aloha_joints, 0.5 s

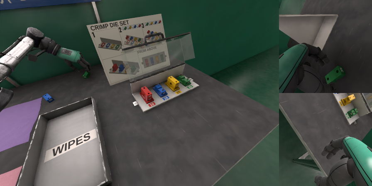R joints 84 104 -48 121 115 -82 -40, 400 -382 115, -5 -27 -96, 50 83 -25, 47, tips 15 16 124, 24 78 126, 6 78 125, -10 40 66, -22 39 59. L joints 100 56 -62 41 109 -90 -98, 639 478 53, 25 5 -97, -20 98 0, 48, tips 15 -16 124, 23 -78 125, 6 -78 125, -10 -40 66, -22 -39 59. Torso joints 112. Base. Head 12 28. Camera 225 19 340, 67 18 -72, 20 -98 -7
[1.741, 0.977, -1.077, 0.719, 1.904, -1.577, -1.703, 0.50, 0.015, -0.016, 0.124, 0.023, -0.078, 0.125, 0.006, -0.078, 0.125, -0.010, -0.040, 0.066, -0.022, -0.039, 0.059, 1.467, 1.817, -0.831, 2.111, 2.005, -1.436, -0.697, 0.49, 0.015, 0.016, 0.124, 0.024, 0.078, 0.126, 0.006, 0.078, 0.125, -0.010, 0.040, 0.066, -0.022, 0.039, 0.059, 0.112, 0.000, 0.000, 0.000, 0.210, 0.488]

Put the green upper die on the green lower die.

[1.753, 0.937, -1.083, 0.643, 1.882, -1.578, -1.739, 0.50, 0.015, -0.015, 0.124, 0.023, -0.078, 0.125, 0.006, -0.078, 0.125, -0.010, -0.040, 0.066, -0.021, -0.040, 0.059, 1.466, 1.816, -0.831, 2.110, 2.006, -1.437, -0.696, 0.49, 0.015, 0.016, 0.124, 0.024, 0.078, 0.126, 0.006, 0.078, 0.125, -0.010, 0.040, 0.066, -0.021, 0.039, 0.060, 0.112, 0.000, 0.000, 0.000, 0.210, 0.488]
